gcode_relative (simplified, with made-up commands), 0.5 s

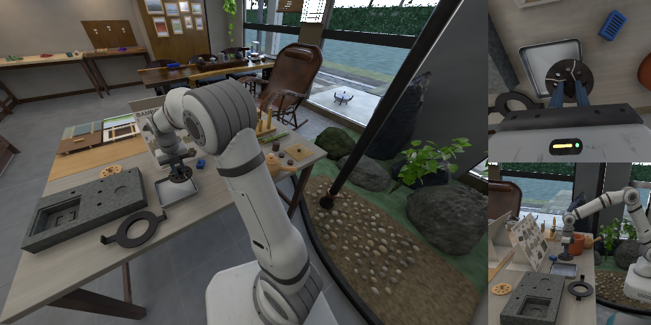R 542 265 108, 0 -1 -100, 23 -97 1, 21. Base. Camera 4 128 606, 71 -19 -68, -27 -96 0

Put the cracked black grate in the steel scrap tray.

G91 G1 X-4.8 Y28.3 Z-69.4 A0.0 B0.0 C0.0 S0.0
